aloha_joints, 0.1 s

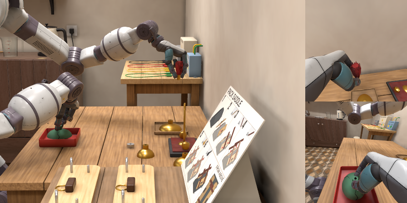R joints 20 34 -28 131 61 -78 -11, 337 -28 73, -38 18 -91, 43 91 0, 5, tips 21 41 153, 24 76 155, 9 56 79. L joints 68 29 -34 95 39 -73 48, 856 112 254, 4 -40 -91, -100 -9 -1, 0, tips 22 -45 152, 24 -74 154, 9 -56 78. Torso joints 466. Base. Camera 492 -1942 590, 12 97 -22, 99 -12 0
[1.185, 0.507, -0.587, 1.655, 0.686, -1.267, 0.834, 0.00, 0.022, -0.045, 0.152, 0.024, -0.074, 0.154, 0.009, -0.056, 0.078, 0.356, 0.597, -0.489, 2.293, 1.070, -1.365, -0.187, 0.04, 0.021, 0.041, 0.153, 0.024, 0.076, 0.155, 0.009, 0.056, 0.079, 0.466, 0.000, 0.000, 0.000]

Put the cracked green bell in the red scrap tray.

[1.186, 0.507, -0.587, 1.655, 0.686, -1.268, 0.834, 0.00, 0.026, -0.066, 0.145, 0.027, -0.055, 0.147, 0.009, -0.056, 0.078, 0.343, 0.598, -0.495, 2.271, 1.061, -1.339, -0.216, 0.00, 0.024, 0.054, 0.149, 0.026, 0.062, 0.150, 0.009, 0.056, 0.079, 0.466, 0.000, 0.000, 0.000]
